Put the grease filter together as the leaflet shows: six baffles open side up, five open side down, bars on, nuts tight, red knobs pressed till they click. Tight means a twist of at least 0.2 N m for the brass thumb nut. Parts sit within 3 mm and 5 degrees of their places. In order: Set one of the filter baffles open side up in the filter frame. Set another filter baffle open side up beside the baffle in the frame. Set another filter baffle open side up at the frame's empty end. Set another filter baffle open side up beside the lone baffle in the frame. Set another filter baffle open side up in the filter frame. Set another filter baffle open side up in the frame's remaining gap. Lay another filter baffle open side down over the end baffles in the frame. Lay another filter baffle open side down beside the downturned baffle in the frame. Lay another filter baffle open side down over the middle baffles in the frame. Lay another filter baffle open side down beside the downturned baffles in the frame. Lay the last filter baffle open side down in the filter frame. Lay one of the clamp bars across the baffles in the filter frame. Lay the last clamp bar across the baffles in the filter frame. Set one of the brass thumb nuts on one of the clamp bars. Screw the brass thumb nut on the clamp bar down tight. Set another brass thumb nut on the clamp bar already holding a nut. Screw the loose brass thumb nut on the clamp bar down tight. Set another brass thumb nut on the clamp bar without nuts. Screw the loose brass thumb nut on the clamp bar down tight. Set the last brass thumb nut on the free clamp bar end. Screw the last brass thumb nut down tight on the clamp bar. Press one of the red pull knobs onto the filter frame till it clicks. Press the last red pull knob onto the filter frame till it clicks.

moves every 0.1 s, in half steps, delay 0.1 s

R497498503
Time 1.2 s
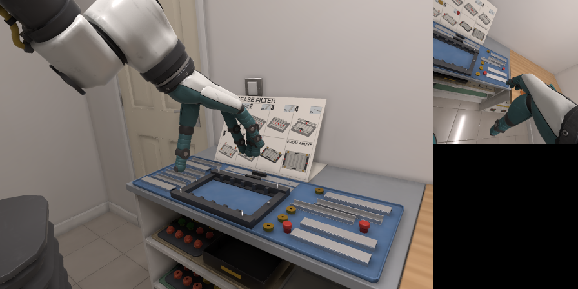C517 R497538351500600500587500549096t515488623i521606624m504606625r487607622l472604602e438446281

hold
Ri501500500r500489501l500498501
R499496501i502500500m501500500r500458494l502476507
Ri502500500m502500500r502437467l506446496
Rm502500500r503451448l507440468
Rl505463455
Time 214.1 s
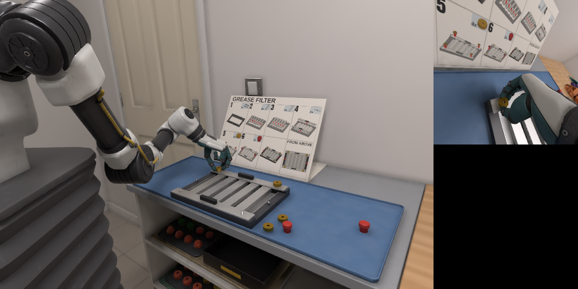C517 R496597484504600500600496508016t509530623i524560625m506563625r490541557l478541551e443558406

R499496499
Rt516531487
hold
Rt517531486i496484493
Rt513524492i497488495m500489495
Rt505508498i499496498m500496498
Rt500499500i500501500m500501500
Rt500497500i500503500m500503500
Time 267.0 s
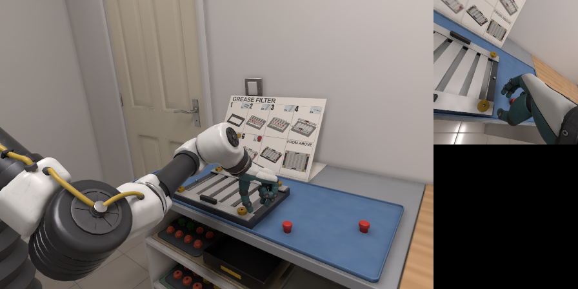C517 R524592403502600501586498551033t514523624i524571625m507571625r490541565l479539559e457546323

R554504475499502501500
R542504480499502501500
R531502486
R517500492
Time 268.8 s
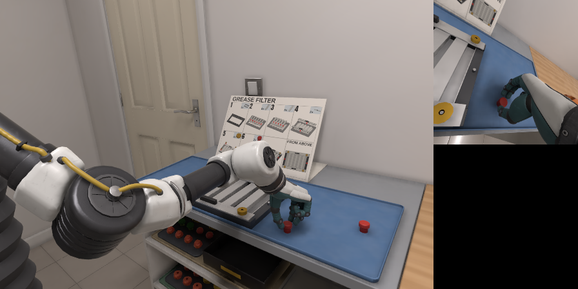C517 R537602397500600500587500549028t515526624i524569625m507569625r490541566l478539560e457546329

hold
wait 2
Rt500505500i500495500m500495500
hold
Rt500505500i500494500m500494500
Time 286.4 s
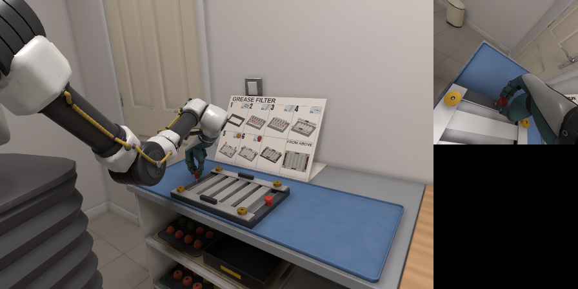C517 R476595470500600500436500577014t515532624i524561625m507561626r490543556l478542551e453553386

R497510500t502523492i498488496m499488495
R497512500
R497514497t503525490m499487494
R496518499t503528488i497486495m499485493
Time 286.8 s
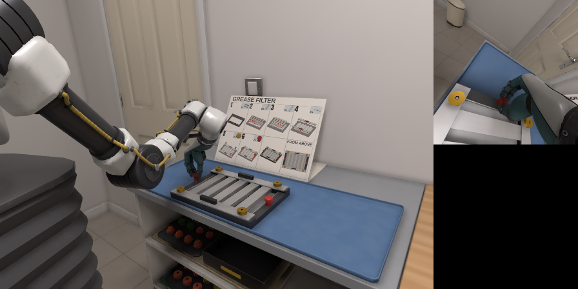C517 R476598470500600500436500577014t515532624i524561625m506561626r490543556l478542551e453553386

R499512501t502524491i497488496m499488495
R497516500t503527489i497487495m499487494
R497520500t503531487i497485494m499486493
R497524500t504534485i497484494m500485493
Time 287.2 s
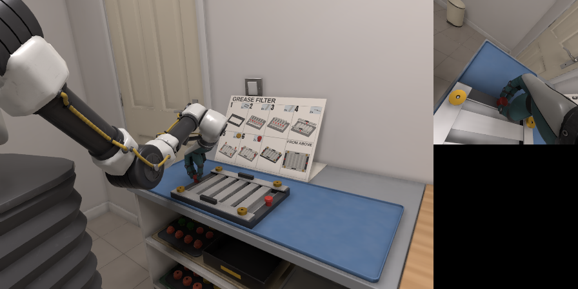C517 R476598470500600500436500577013t516531624i523560625m505559625r490543556l478542551e453553386

Rm500484492
hold
R497512500
R499500499
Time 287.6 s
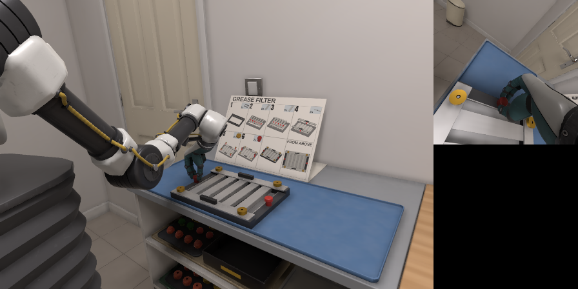C517 R476598470500600500436500577014t516531624i523560625m507559625r490543556l478542551e453553386

R497496500
R497492500
R497490500
hold
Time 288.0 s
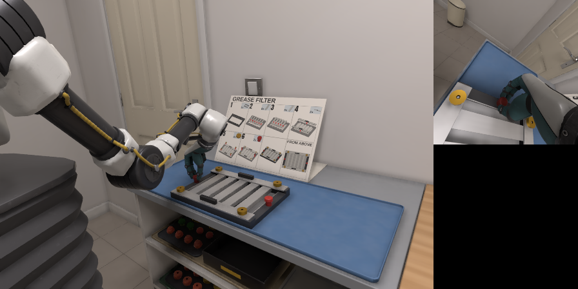C517 R476598470500600499436500577014t516531624i523561625m507560625r490543556l478542551e453554386

hold
Rt501518494i499492497m499492496
Rt500499500i500499500m500499500
Rt500498500i500502500m500502500
Rt500496500i499504500m500504500
Rt500492500i500511500m500511500r500499502l500499501
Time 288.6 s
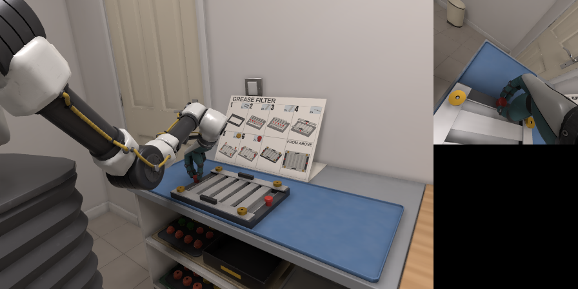C517 R476597470500600500436500577021t516527625i523564625m507563625r490543556l478542551e453554386

Rt499491499m500511500r500500504l501497503
Rt499495500i501506500m500507500r500499504l500499504
Rr500497504l500499503
Rt500501500r500497504l500501504
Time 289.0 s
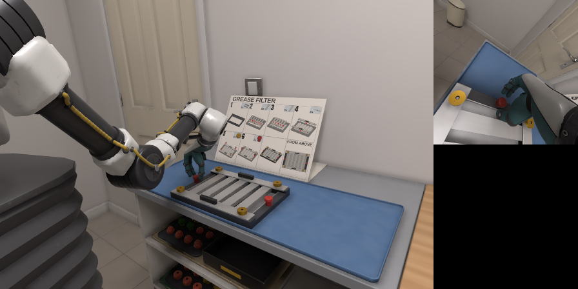C517 R476597470500600500436500577037t515520625i524572625m507572625r490541561l478540555e453553386

Rr500499505l501499504
R499492499l501499504
R499484499r500500502
R499470499r500500501
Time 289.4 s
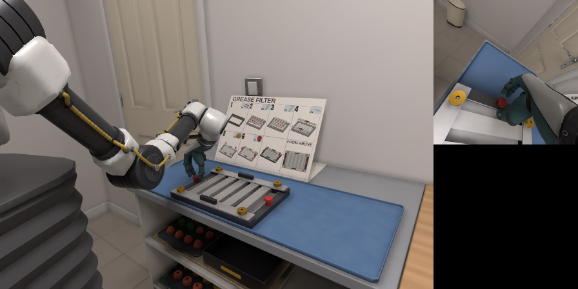C517 R476596470500600500436500577036t515521624i524572625m507572625r490540565l479539559e453553386

R496452499
R492440497
R483436494
R470438490
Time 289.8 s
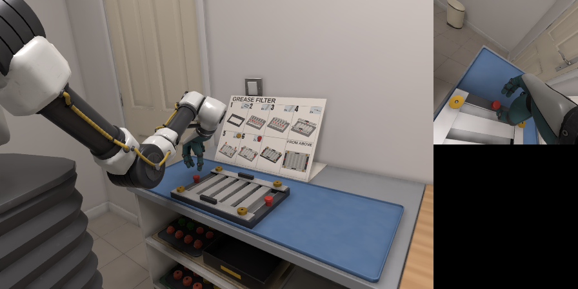C517 R474584469500600500436500577036t515521624i524572625m507572625r490540566l479539560e453553387

R456442484
R445448479500500500500
R439452476
R441458477
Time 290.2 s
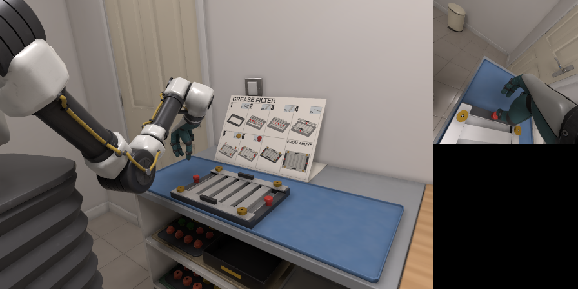C517 R464574466500600501436500577036t515521624i524572625m507572625r490540566l479539560e445556386

R449470480
R465480487
R483490494
hold
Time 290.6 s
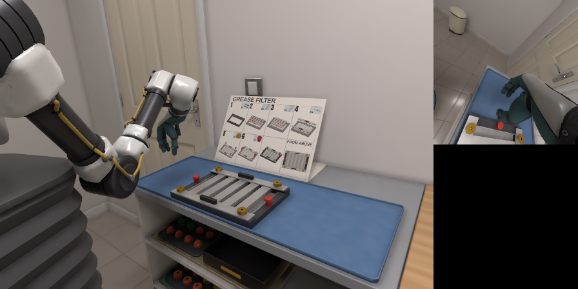C517 R457570463500600500436500577036t515521624i524572625m507572625r490540566l479539560e438557387

hold
hold
hold
hold
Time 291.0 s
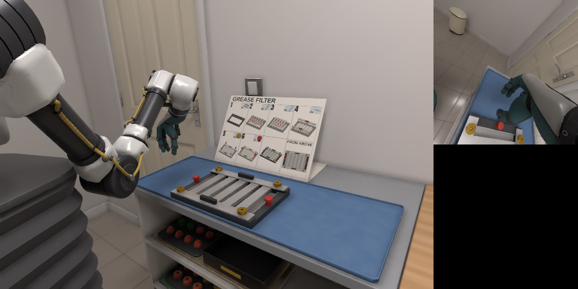C517 R457570463500600500436500577036t515521624i524572625m507572625r490540566l479539560e438557387

hold
hold
hold
hold
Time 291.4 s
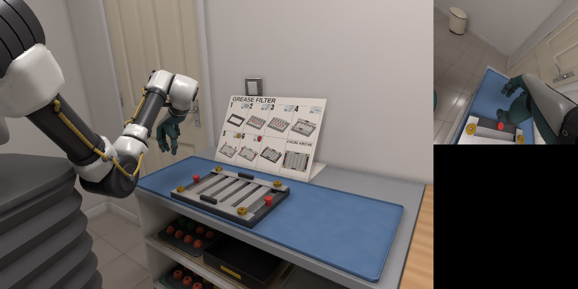C517 R457570463500600500436500577036t515521624i524572625m507572625r490540566l479539560e438557387

hold
hold
hold
hold
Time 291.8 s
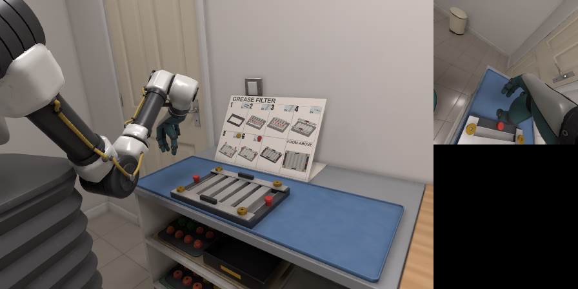C517 R457570463500600500436500577036t515521624i524572625m507572625r490540566l479539560e438557387

done
